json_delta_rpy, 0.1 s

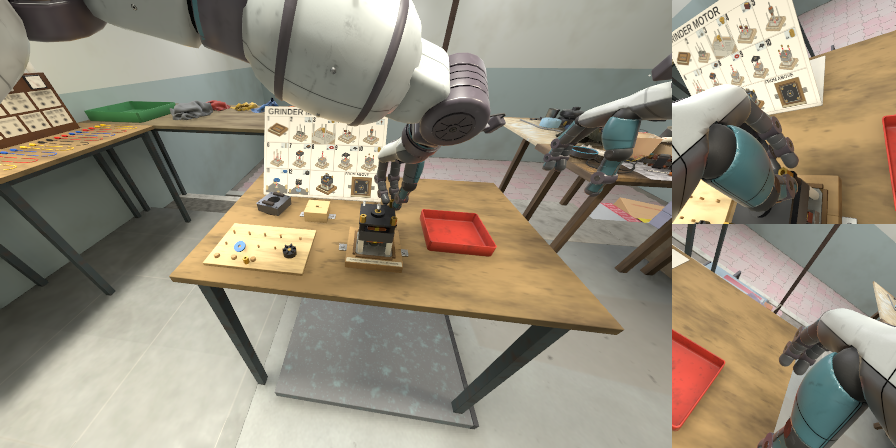R 727 -450 218, -1 0 -100, 100 -5 -1, 90, tips 22 3 153, 34 113 155, 9 113 154. L 725 -97 142, 1 -2 -100, -90 -43 0, 7, tips 21 -44 153, 34 -72 155, 9 -72 154. Base. Head 4 38. Camera 266 5 419, 79 6 -61, 7 -100 0

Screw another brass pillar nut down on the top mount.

{"right": {"grip": 0.76}, "left": {"grip": 0.07, "index": {"index_x": 0.0, "index_y": 1.3, "index_z": 0.0}, "middle": {"middle_x": 0.0, "middle_y": -2.1, "middle_z": 0.0}}}
